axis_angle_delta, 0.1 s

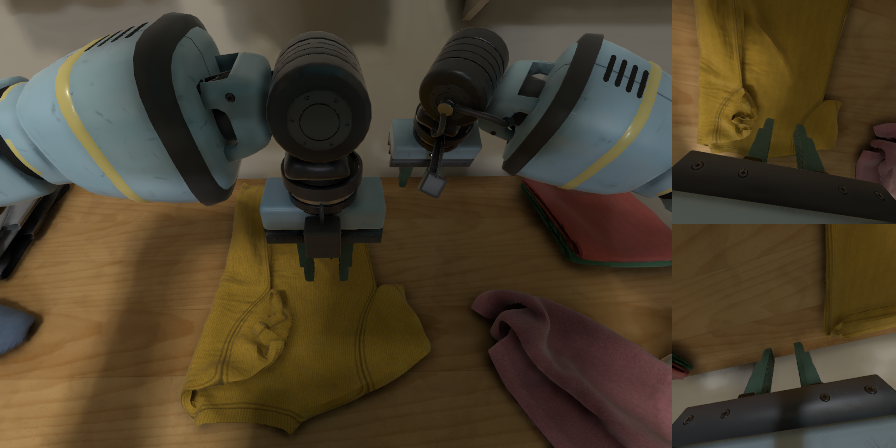R 647 -130 90, 41 0 -91, 0 100 0, 29. L 457 11 99, 2 -1 -100, 0 -100 1, 29. Base. Head 0 45. Camera 228 0 404, 71 0 -71, 0 -100 0

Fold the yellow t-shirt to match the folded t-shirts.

right position: 0.0 1.4 -1.3; rotation: 0.00 1.00 0.00 0.5
left position: -1.4 -1.6 -1.3; rotation: 0.00 -1.00 0.00 1.5
base: 0.0 0.0 0.0
head: 0.0 -0.1
